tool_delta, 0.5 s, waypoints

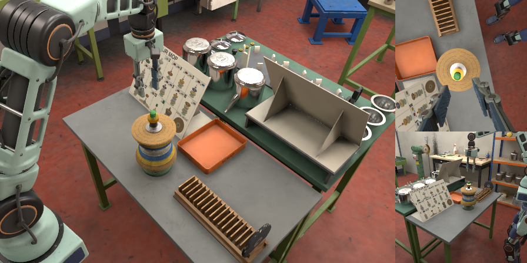R -132 637 816, 0 100 0, -73 0 -69, 45. Base. Camera 1046, 3 71 70, 100 -4 0

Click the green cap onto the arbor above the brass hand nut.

done
